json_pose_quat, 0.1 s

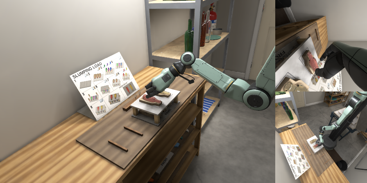R 653 -12 149, 71 -10 -69, 15 99 1, 21, tips 20 28 149, 20 84 150, 8 53 88, -13 49 79. Base. Camera 218 786 697, 47 -72 -50, -86 -50 -10
{"arm": {"position": [0.653, -0.012, 0.149], "rotation": [0.390, 0.070, 0.918, -0.027], "gripper": 0.021, "thumb": [0.020, 0.028, 0.149], "index": [0.020, 0.084, 0.150], "middle": [0.008, 0.053, 0.088], "ring": [-0.013, 0.049, 0.079]}, "base": [0.000, 0.000, 0.000]}

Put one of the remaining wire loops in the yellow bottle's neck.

{"arm": {"position": [0.672, -0.027, 0.167], "rotation": [0.366, 0.159, 0.915, -0.060], "thumb": [0.019, 0.029, 0.149], "middle": [0.008, 0.052, 0.089], "ring": [-0.013, 0.049, 0.080]}}
